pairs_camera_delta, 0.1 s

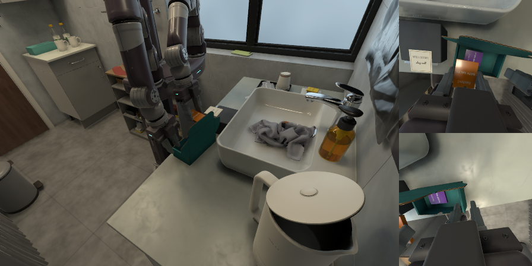R -97 49 684, 26 69 67, -60 67 -45, 24. L -21 -76 745, 26 81 52, -60 56 -57, 51. Base. Camera 559, -7 -76 -64

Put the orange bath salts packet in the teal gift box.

R: position x=+1 y=+1 z=+0 rotation rx=+0.1 ry=-0.1 rz=+0.0 | L: position x=+3 y=+52 z=+10 rotation rx=+0.0 ry=+0.6 rz=+1.8 grip=-2 | base forward=+0 left=+0 turn_left=+0.0
